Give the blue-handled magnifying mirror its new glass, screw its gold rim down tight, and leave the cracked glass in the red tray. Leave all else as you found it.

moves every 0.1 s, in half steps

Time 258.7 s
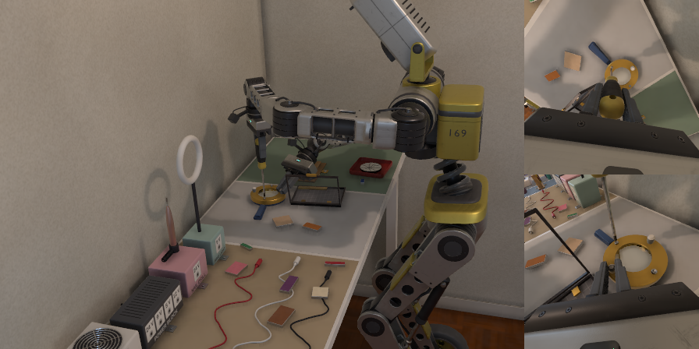C524 R498725712437549439430499571012e599694771 L484688704500600500459500591032e508635636

L498510502500422500500
L500516500500460500500
L500514500500522500500
L498506500500576500500
L498506500500600500500
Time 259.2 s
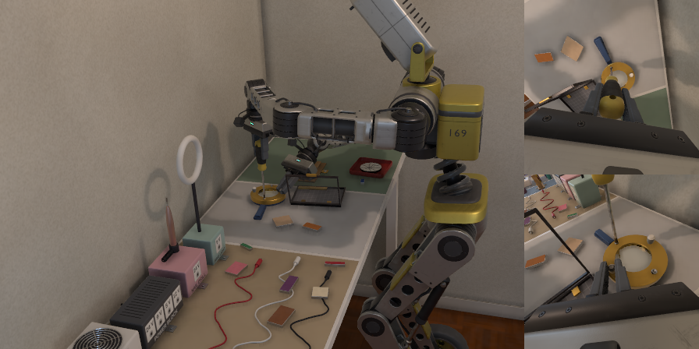C524 R498725712437549439430499571012e599694771 L485690704500600500450500587032e507636636

L500506500500606500500
L500506500500608500500
L498506500500608498500
L498506498500606498500
L500506498500606500500
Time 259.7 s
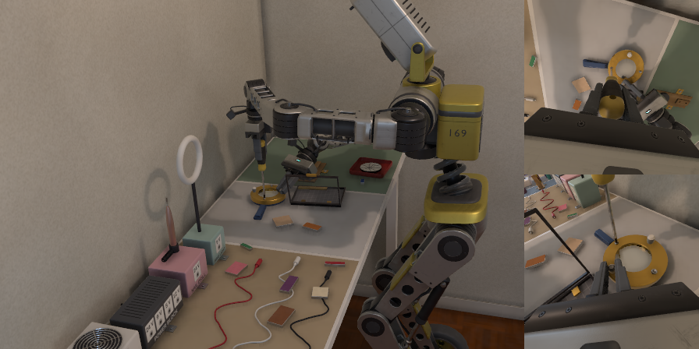C524 R498725712437549439430499571012e599694771 L485690704500600500544500590032e507637636

L500506498500606500500
L498506500500608498500
L498506500500608498500
L500506498500606500500
L500506498500606500500
